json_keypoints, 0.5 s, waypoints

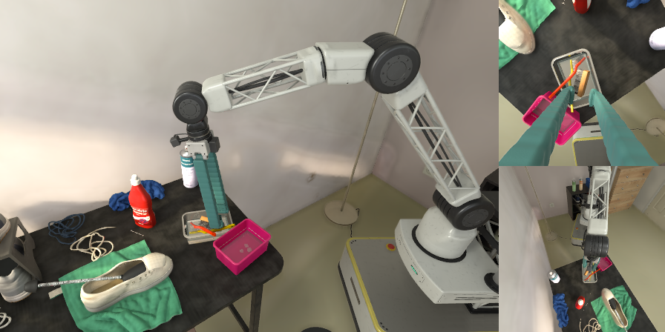R 971 72 80, -15 4 -99, -23 -97 0, 43. Camera 917 806 838, -5 -80 -60, -100 3 3
{"arm": {"points": [989.0, 67.6, 198.7, 977.9, 102.6, 80.2, 963.3, 41.3, 80.2]}}

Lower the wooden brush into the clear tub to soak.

{"arm": {"points": [989.2, 67.7, 212.3, 978.1, 102.7, 93.8, 963.4, 41.5, 93.9]}}
